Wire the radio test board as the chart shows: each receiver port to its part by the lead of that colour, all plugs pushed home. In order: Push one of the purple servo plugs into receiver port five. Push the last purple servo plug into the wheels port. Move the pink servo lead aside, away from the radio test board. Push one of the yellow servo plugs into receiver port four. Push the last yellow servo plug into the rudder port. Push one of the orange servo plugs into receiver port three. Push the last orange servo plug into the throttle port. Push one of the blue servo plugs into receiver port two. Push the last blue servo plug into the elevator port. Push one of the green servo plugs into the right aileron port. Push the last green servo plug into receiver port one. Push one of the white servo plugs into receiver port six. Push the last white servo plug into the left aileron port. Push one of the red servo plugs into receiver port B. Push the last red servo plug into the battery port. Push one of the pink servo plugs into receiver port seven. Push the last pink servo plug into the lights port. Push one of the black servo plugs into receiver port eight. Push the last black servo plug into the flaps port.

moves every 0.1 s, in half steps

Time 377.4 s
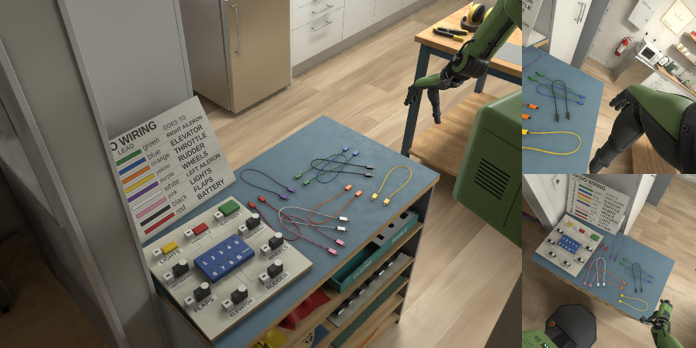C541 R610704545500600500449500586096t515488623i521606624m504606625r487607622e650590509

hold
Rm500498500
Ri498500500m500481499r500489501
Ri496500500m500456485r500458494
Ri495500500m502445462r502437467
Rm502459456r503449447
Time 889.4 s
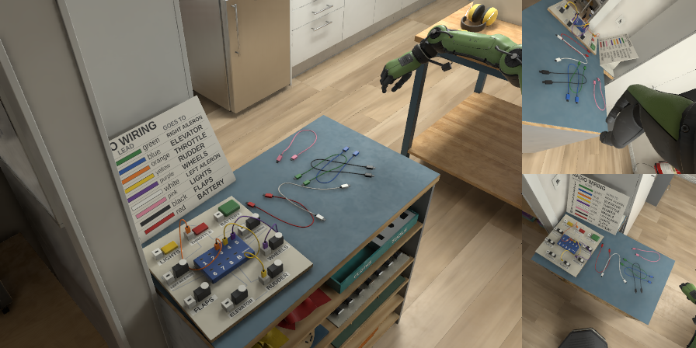C541 R601718599482594529405490472009t515530624i515564626m507543574r490540566e666664533

B500500487
R493500497
hold
hold
hold
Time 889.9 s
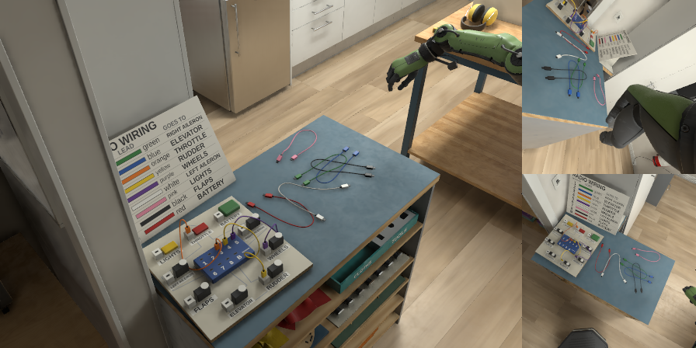C541 R604718600483594529404491474009t515530624i515564626m507543574r490540566e668663533

hold
hold
Rt500494501i499508501
Rt500480502i499523502
Rt500468501i499535500
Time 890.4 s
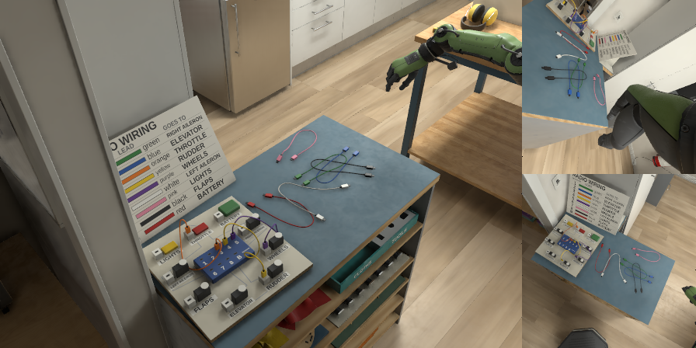C541 R604718600483594529404491474029t515518626i514579628m507543574r490540566e668663533

Rt501468498i501530497
Rt500476496i501519496
Rt500487497
hold
Ri500503499
hold
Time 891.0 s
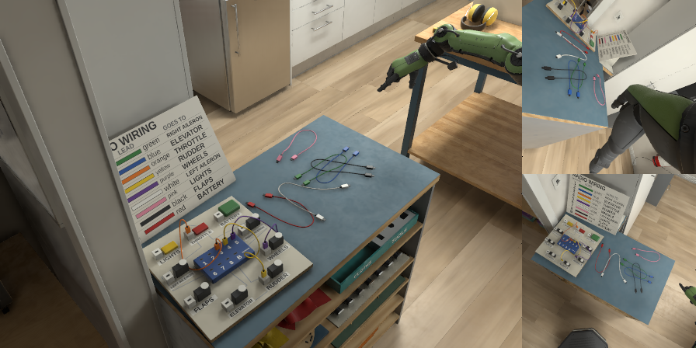C541 R604718600483594529404491474071t515488623i515604624m507543574r490540566e668663533

R495504497501500504500t500505501i500494501
R480518490505502513500t500512501i500488501
R468532484509504525500t500515500i500487501
R466536482510506531500t500513496i500488493
R468534482511510535500t500511491i500487486
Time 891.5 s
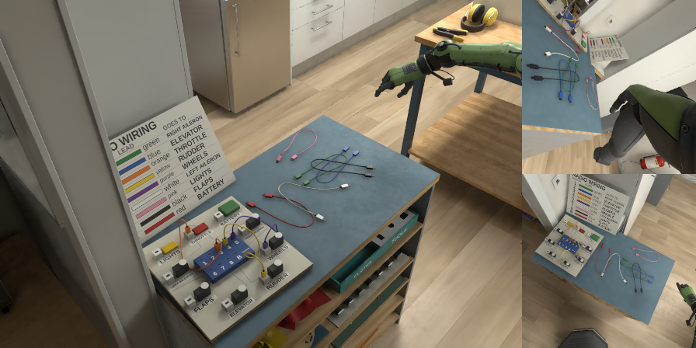C541 R597724598468588536406476476045t515505622i515586622m507543574r490540566e676666534

R470530483511514535500t501512484i501488483
R473528485510516533500t501510486i501490489
R473524487510520529500t501511491i502490496
R473524487509524527500t501511497i502490499
R475524487509528525500t501512499i501490500
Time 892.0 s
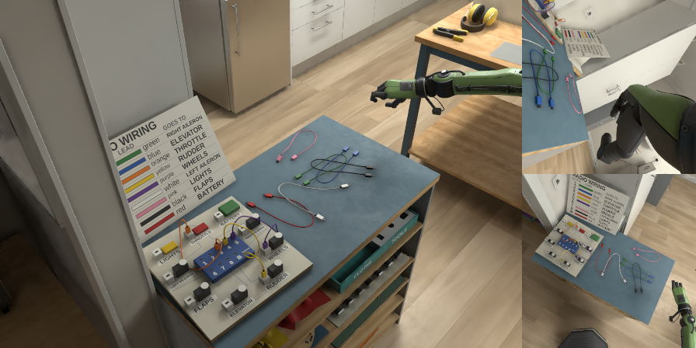C541 R590730595455574550412453490019t517523607i517569608m507543574r490540566e689682535

R477524488507530523500i501495500
R479522488504530520500t500505500i500496500
R479520488500532518500t500498500
R479520488497534515500t500498499i501493498m500500498r500500499
R479520488494536511500t500501500i500499500m499500500r500500501
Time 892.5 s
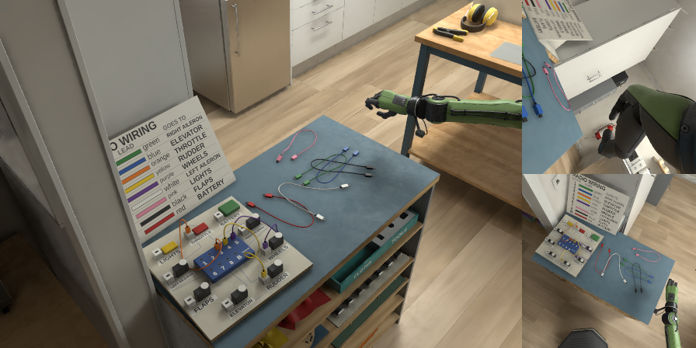C541 R585735592460567563421440514010t517527606i518561607m507543573r490540566e691706532

R480520490493536507500t500502499i500498499r500500499
R478520490491534504500t500501501i499503501m500500501r500500501
R476520490486534501500t500501500
R474520491483534497500
R476520490480530494500
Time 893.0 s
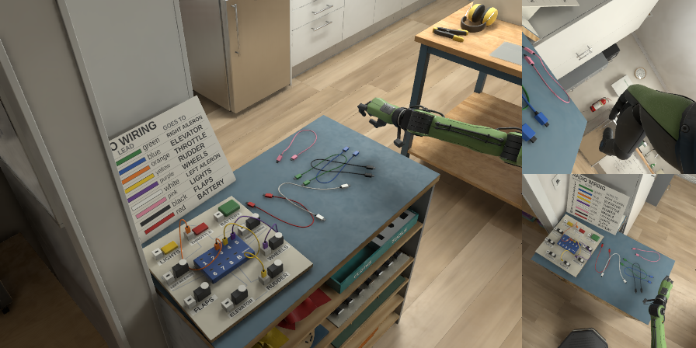C541 R580741590479574564431443544009t517530606i518563608m506543574r490540567e678727524

R476520490480528490500
R478518492477526486500
R478518490474522483500
R478520490474518481500
R478520490473514479500
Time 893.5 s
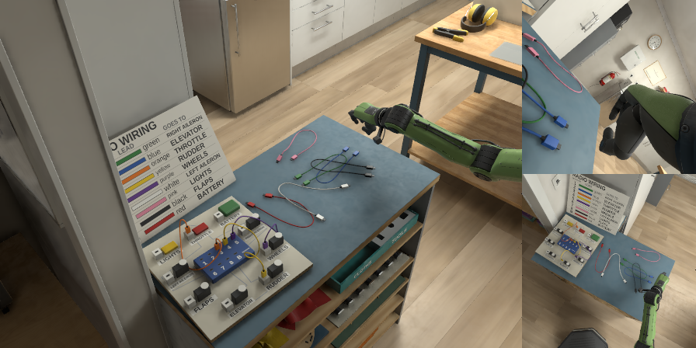C541 R574747587502588547435465567009t517530606i518563608m506543574r490540567e656733517

R478520490471510479500
R475522488471506477500
R473524487471502477500
R471526487471498479500
R469528486474496483500
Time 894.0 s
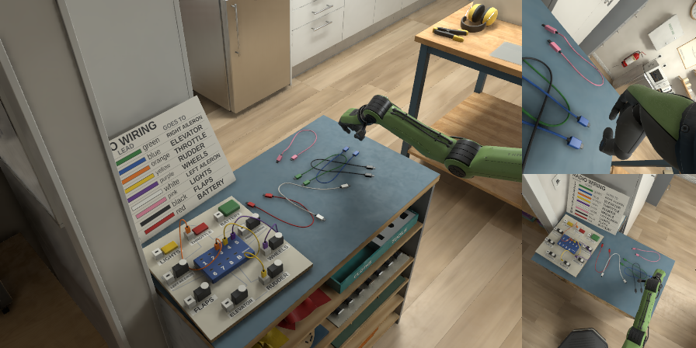C541 R568754583521595523433497574009t517530606i518563608m506543574r490540567e635725513

R473526487479494488500
R484514491489496494500
hold
hold
R500500500
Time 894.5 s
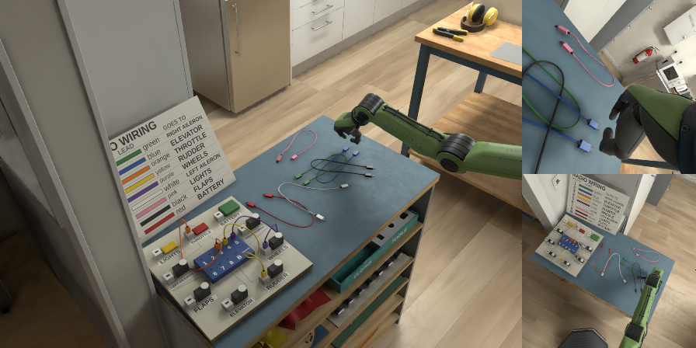C541 R565757581524596517431505573009t517530606i518563608m506543574r490540567e628719511

hold
hold
R500502502
hold
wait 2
R497510494502494498500
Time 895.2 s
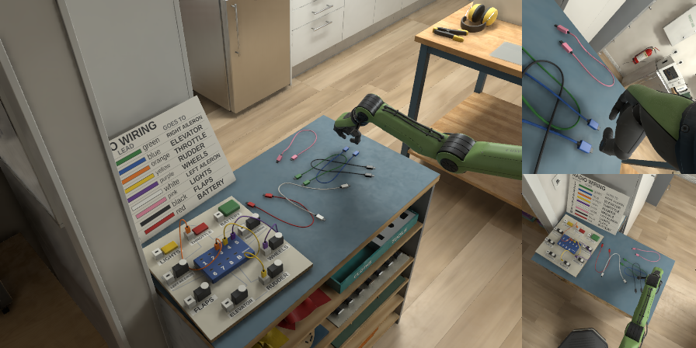C541 R565757581524596517431505572009t517530606i518563608m506543574r490540567e628719511

R492524491503490495500
R489532488503488495500
R490530492503490495500
R495526495502494498500
R498522498
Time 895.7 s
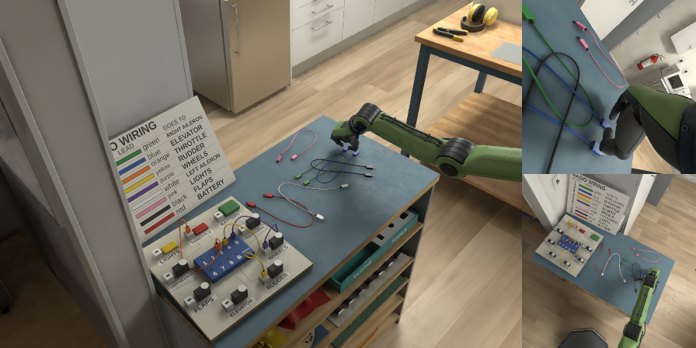C541 R564764579526594521426506567009t517530606i518563608m506543574r490540567e628721510

R500518498
R500514498500500500500
hold
R500502500
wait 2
Rt501505500i501495500
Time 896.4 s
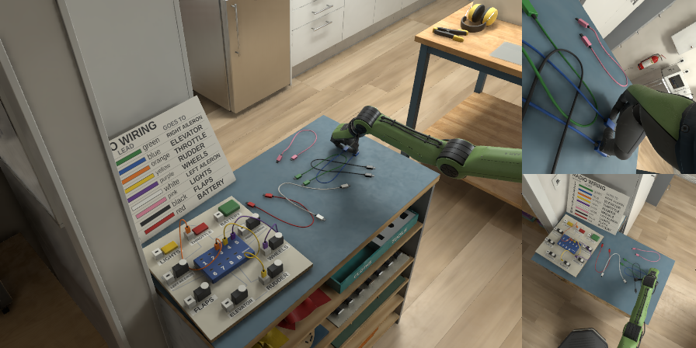C541 R564766579525594521425505566008t517530606i518563608m506543574r490540567e628721509

hold
Rt500504500
Rt500502500i500495500
Rt500499499i500499499r500500499
Rt500501498i500497498m500500497r500500497
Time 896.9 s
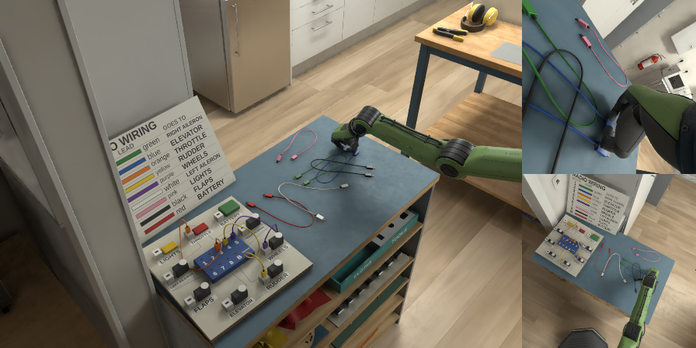C541 R564766579525594521425505566003t518533607i518559608m506543574r490540566e628721509

hold
Rt501504499i501496499m500500497r500500497
R500498500m500500497r500500497
R500492500t500503499m500500497r500500497
R500482500m500500497r500500497
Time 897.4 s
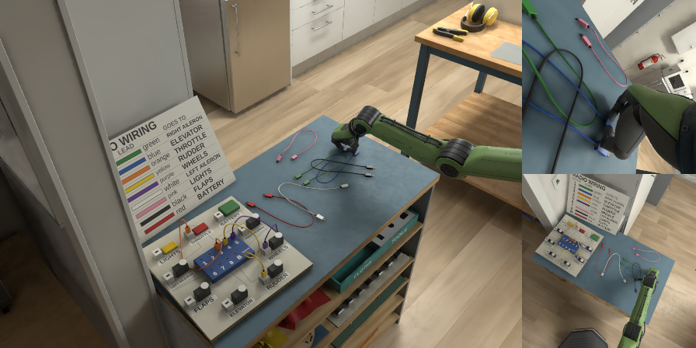C541 R564766579526594521425506566002t518534606i519558608m507544570r490540562e628721509

R500472500t500502499i500498499m500500497r500501497
R502464500
R502460498m500501500r500501500
R502468500500500500500m500500501
R500482500
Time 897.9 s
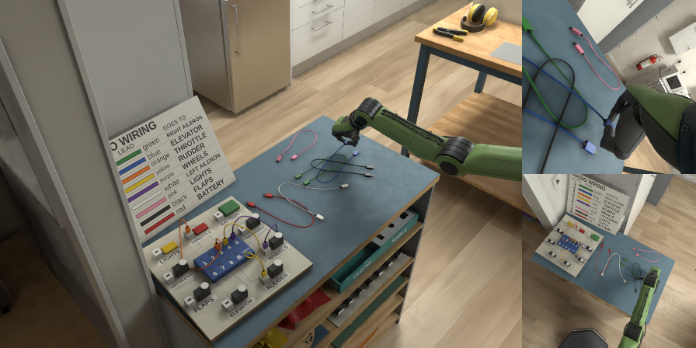C541 R564758579526594521426506567002t518534606i518558608m507544567r490542559e628720510

R500494500500500500500
hold
hold
R503498504510490498500i501497499
R507494505522480496500
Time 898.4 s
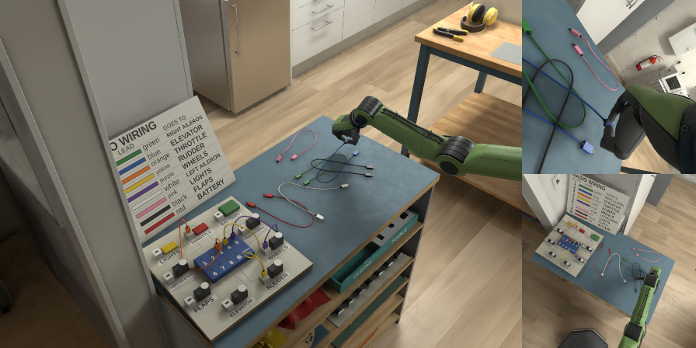C541 R564757580526594524424504565002t518534606i519558608m507544567r490542560e629721510

R509494506525474493500t500503499i501496498m500500499
R509492506527474493500i500496498
R507490507527474495500r500500499
R510490508527476495500
R512488510528476497500
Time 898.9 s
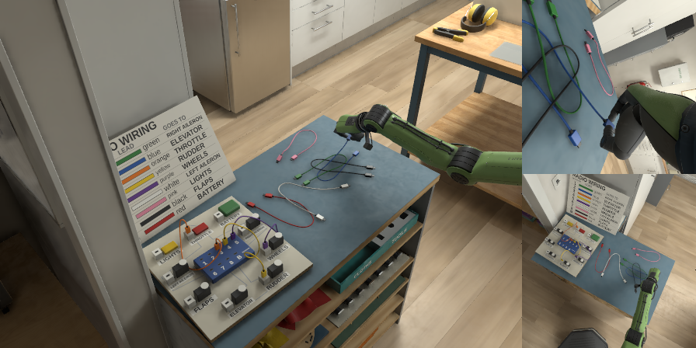C541 R566754582522583551411496546002t518534606i518558608m507544566r490542559e638730511

R514488511530476496500
R514486511530478498500
R517482515531480500500
R522476518531480502500
R527468521533480502500
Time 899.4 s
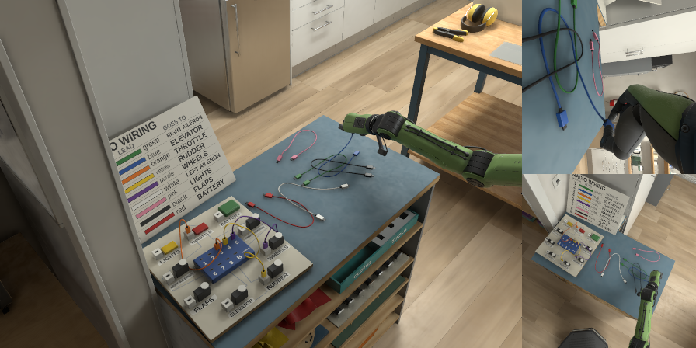C541 R570749587511566575404487526002t518534606i518558608m507544566r490542559e652735514

R531454523533482504500
R533440522533482504500
R530422517533484502500
R527410511533486500500
R522402508532488498500
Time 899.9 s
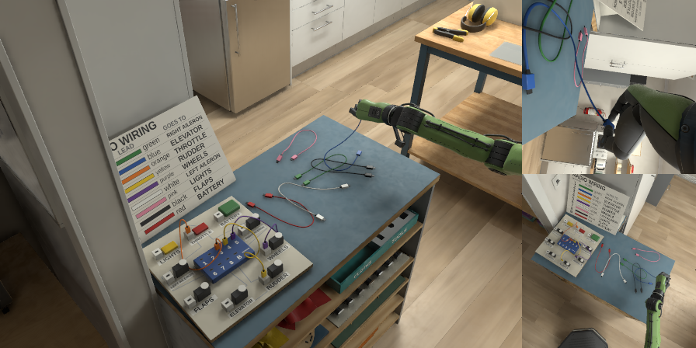C541 R577732592498541591402481506002t518534606i518558608m507544566r490542559e669730522

R519400504530490496500
R516398499529492494500
R511396494529492494500
R506396487530492496500
R500398480528490499500
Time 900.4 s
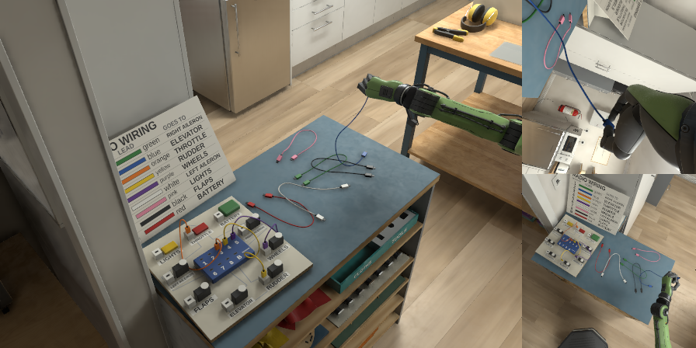C541 R580705592491516598401485493002t518534606i518558608m507544566r490542559e677718529

R493400473526490499500
R490400469527488501500
R485402466527488503500
R485402464527486505500
R485402464526486509500
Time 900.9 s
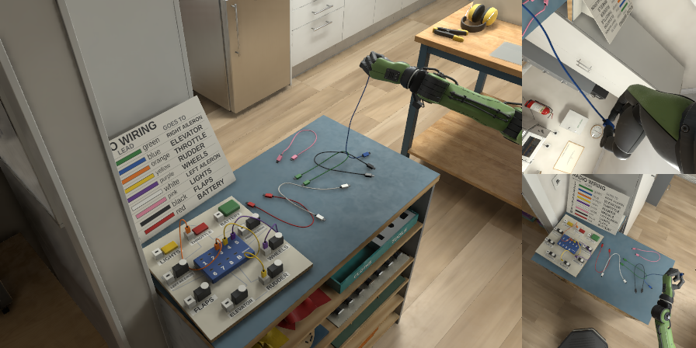C541 R577679584481492598403487480002t518534606i518558608m507544566r490542559e677711531

R485400464527486511500
R485402464527484513500
R485404464525484515500i501496498
R488408468524486518500
R490418471520488519500m500501499
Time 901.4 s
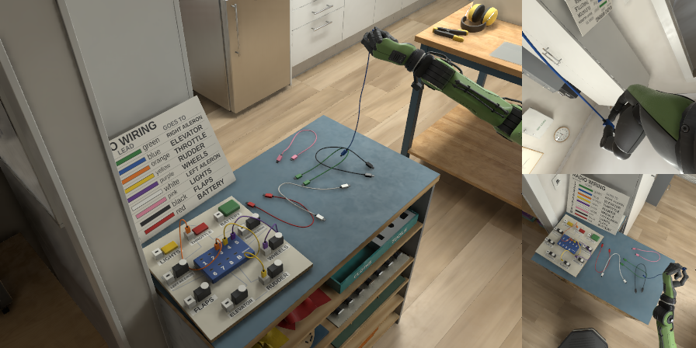C541 R574653575471468590409482464002t518534606i519558608m507544566r490542559e672709532

R492448481512492512500t499503499
hold
hold
R500500500502500500500
hold
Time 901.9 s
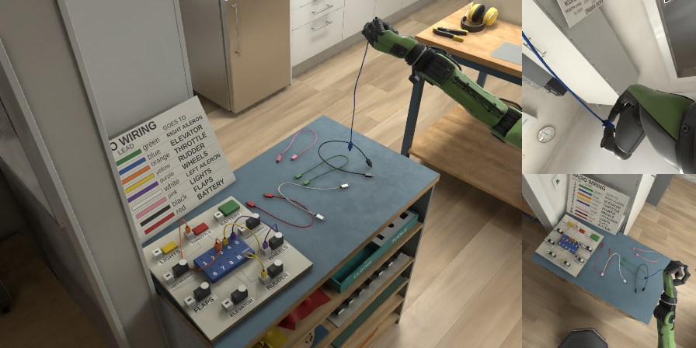C541 R573647572470461587411479460003t517534607i519557608m507545566r490542559e669710531

hold
hold
hold
hold
hold
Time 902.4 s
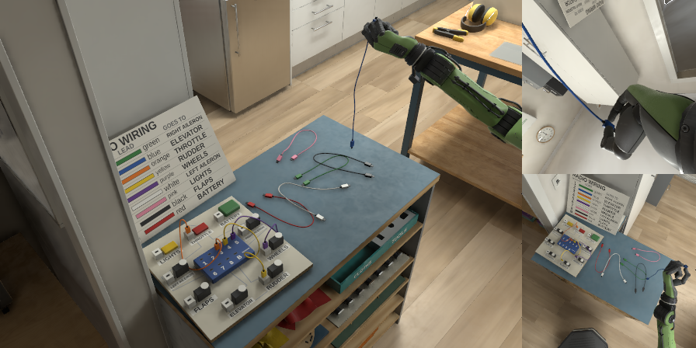C541 R573647572470460587411479460003t517534607i519557608m507545566r490542559e669710531

hold
hold
hold
hold
hold
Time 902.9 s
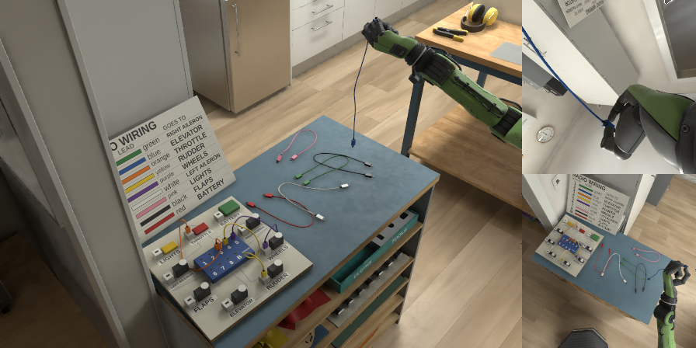C541 R573647572470460587411479460003t517534607i519557608m507545566r490542559e669710531

hold
hold
hold
Rt501503498m500500501
hold
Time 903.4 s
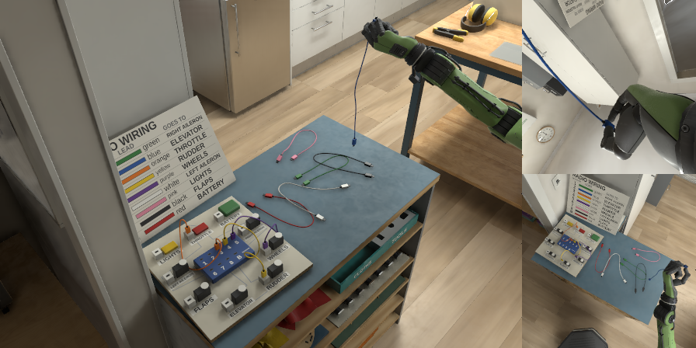C541 R573647572470460587411479460003t517534607i519557608m507545566r490542559e669710531

hold
hold
hold
hold
hold
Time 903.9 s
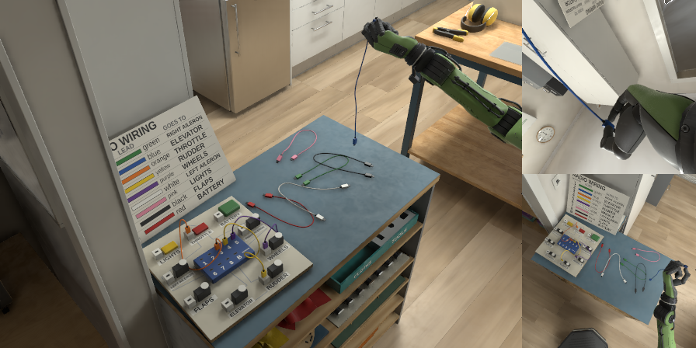C541 R573647572470460587411479460003t518533607i519557608m507545566r490542559e669710531

hold
hold
hold
hold
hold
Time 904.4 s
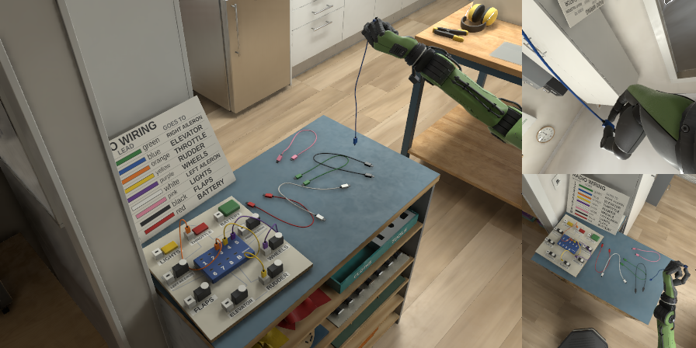C541 R573647572470460587411479460003t518533607i519557608m507545566r490542559e669710531

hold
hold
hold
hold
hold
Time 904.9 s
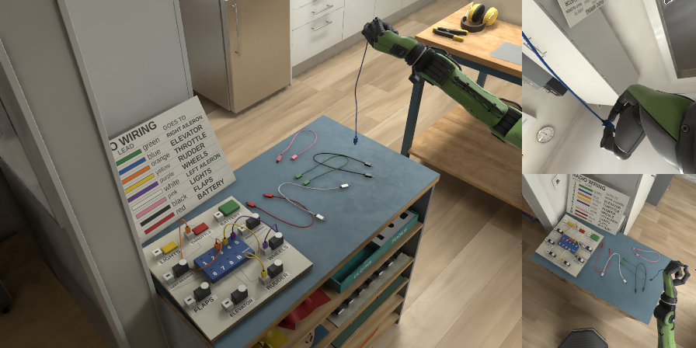C541 R573647572470460587411479460003t518533607i519557608m507545566r490542559e669710531

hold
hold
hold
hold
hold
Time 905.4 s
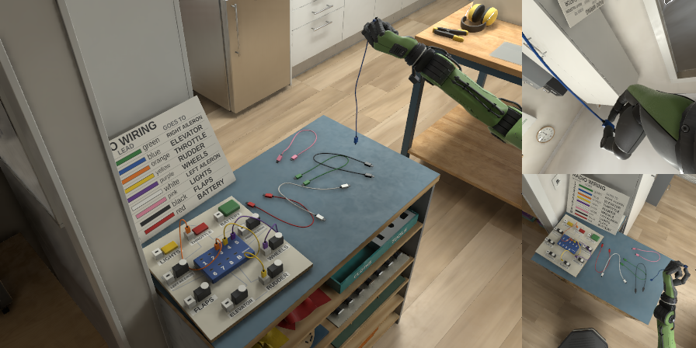C541 R573647572470460587411479460003t518533607i519557608m507545566r490542559e669710531

Rt501504498i500497499
hold
hold
hold
hold
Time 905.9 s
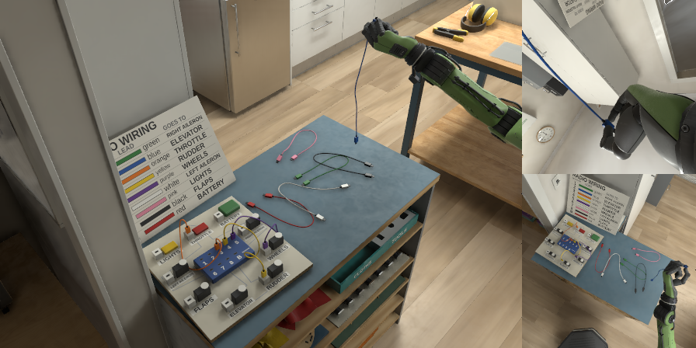C541 R573647572470460587411479460003t518534607i518557608m507545566r490542559e669710531

hold
hold
R497500493502504500500
R493500487506508497500
R490500478507512493500
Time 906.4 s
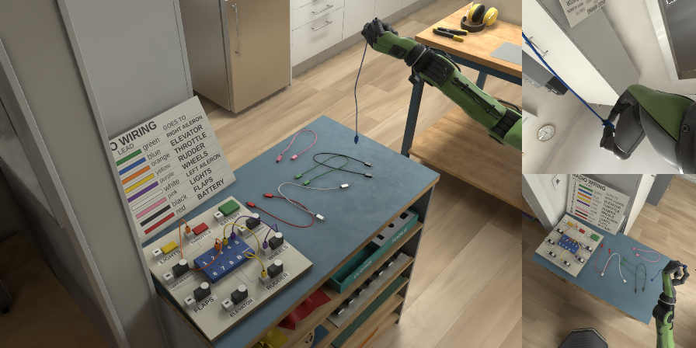C541 R573647571471460587410480461003t518534607i518557608m507545566r490542559e667712530

R484500472507514493500
R481500463504514491500
R477502458504512489500
R474500448502508489500
R471500443500506490500
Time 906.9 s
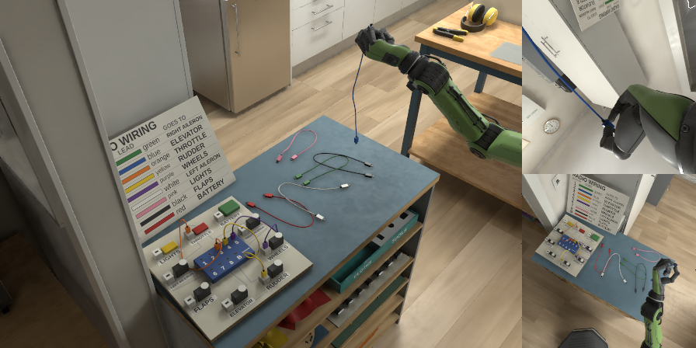C541 R568647563477458588405490470003t518534607i518557608m507545566r490542559e652719524

R467500433498500490500
R464500428498496492500
R460500420497492494500
R457500415497488494500
R454502411497486496500
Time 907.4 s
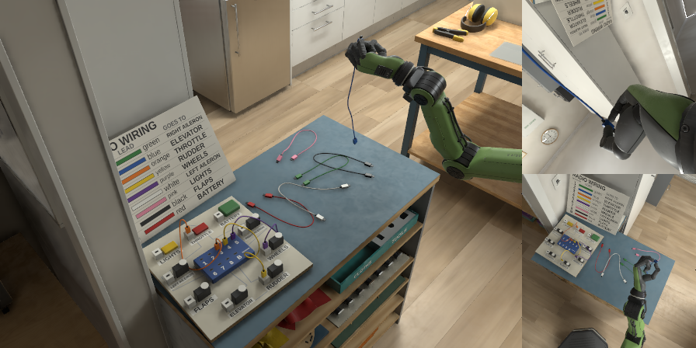C541 R559647545472461588405496468003t518534607i518557608m507545566r490542559e632725510

R454502409500484498500
R454502409500482500500
R456502411500482500500
R456502411500482500500
R454502409500482500500
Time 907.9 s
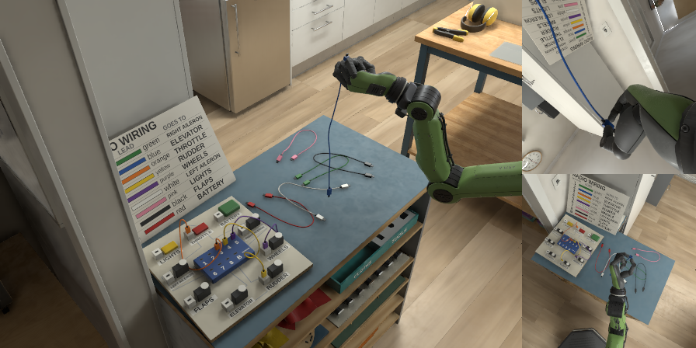C541 R545648520458462582412497453003t518534607i518557608m507545566r490542559e617729491

R454502409500482500500
R454502409500482500500
R456502409498482500500
R456500409498482498500
R454500409498482498500
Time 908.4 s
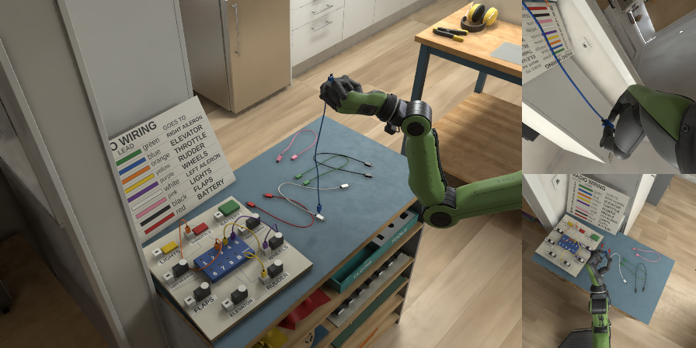C541 R533648497445463575420497440003t518534607i518557608m507545566r490542559e608730469

R454502409500482498500
R454502409499482496500
R456500409499482494500
R459500414497482493500
R462500422497484493500
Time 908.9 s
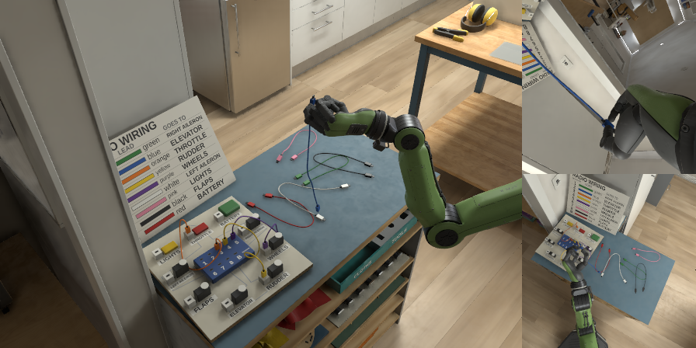C541 R521649475433467566430498428003t518534607i518557608m507545566r490542559e603726450

R464500430496484491500
R467500437498486488500
R473500444497488486500
R476498452497488486500
R476498462497490486500
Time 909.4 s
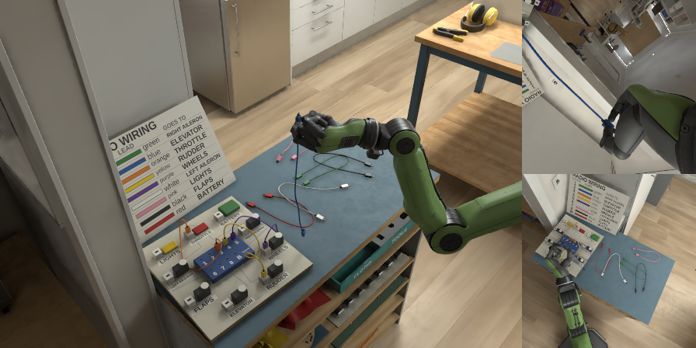C541 R513649459423476559439503421003t518534607i518557608m507545566r490542559e600719442

R478498470499492484500
R483500477499494486500
R489498484498496490500
R494500491499498494500
hold
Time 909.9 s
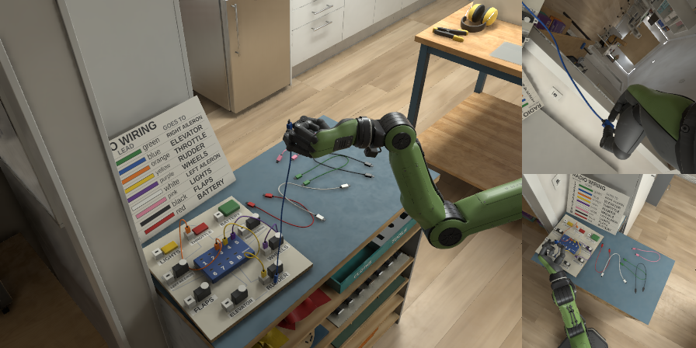C541 R508649454418485555443508418003t518534607i518557608m507545566r490542559e597713441

hold
hold
hold
hold
hold
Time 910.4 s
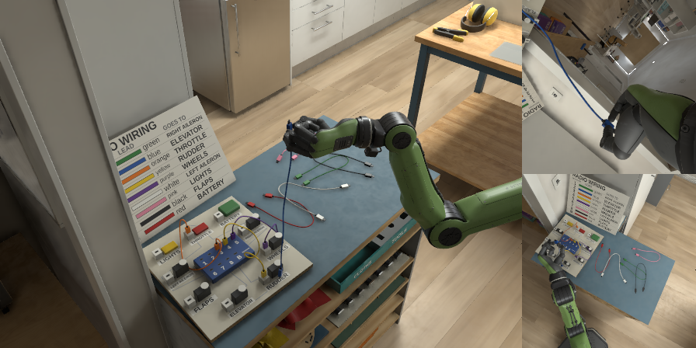C541 R508649454418485555444508418003t518534607i518557608m507545566r490542559e597713441

hold
hold
hold
hold
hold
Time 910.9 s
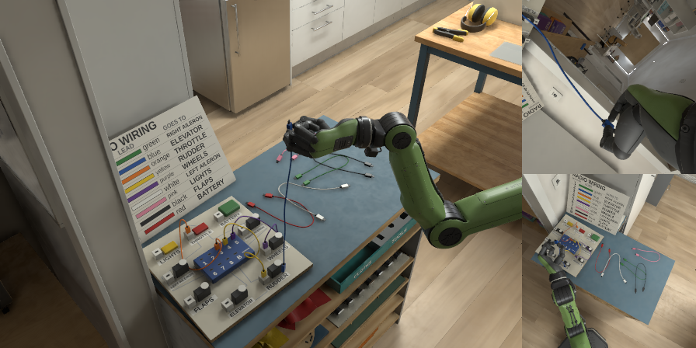C541 R508649454418485555444508418003t518534607i518557608m507545566r490542559e597713441

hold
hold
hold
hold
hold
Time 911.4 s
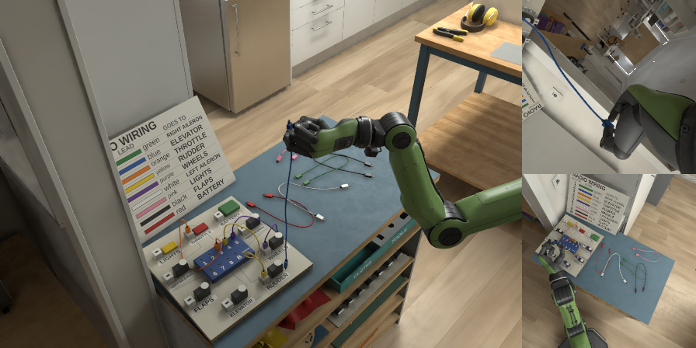C541 R508649454418485555444508418003t518534607i518557608m507545566r490542559e597713441

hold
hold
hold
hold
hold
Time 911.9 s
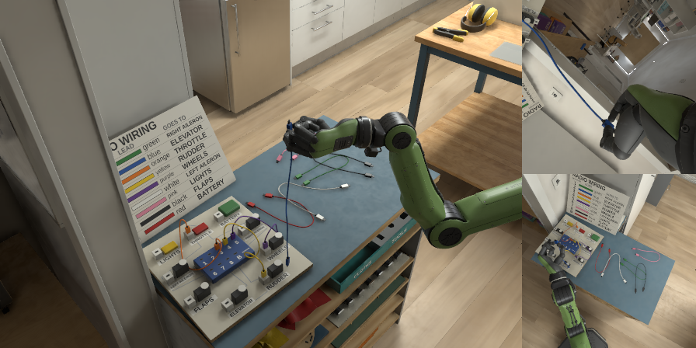C541 R508649454418485555444508418003t518534607i518557608m507545566r490542559e597713441

Rt499503498
hold
hold
hold
hold
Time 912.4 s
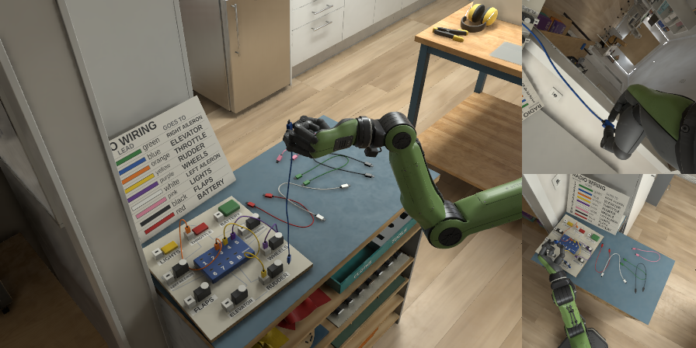C541 R508649454418485555444508418003t517534606i518558608m507545566r490542559e597713441

hold
hold
hold
hold
hold
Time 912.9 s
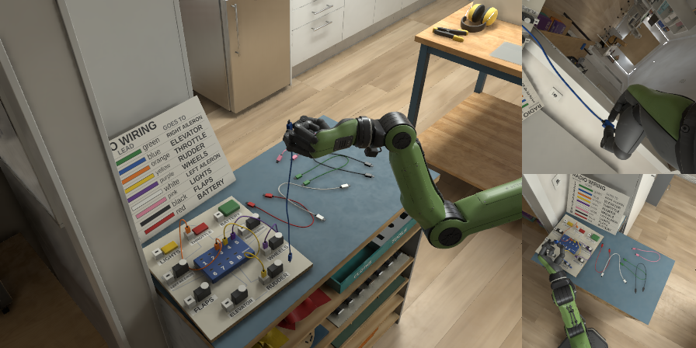C541 R508649454418485555444508418003t517534606i518558608m507545566r490542559e597713441

hold
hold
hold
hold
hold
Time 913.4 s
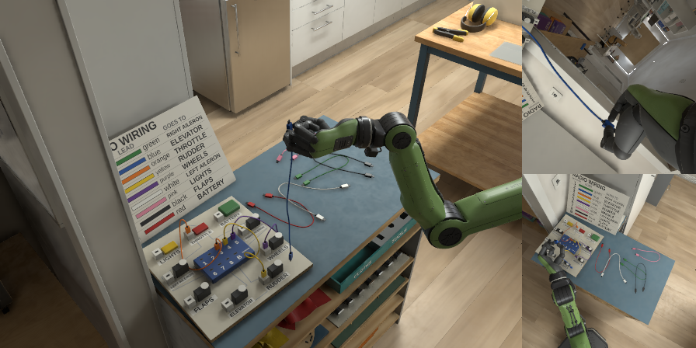C541 R508649454418485555444508418003t517534606i518558608m507545566r490542559e597713441

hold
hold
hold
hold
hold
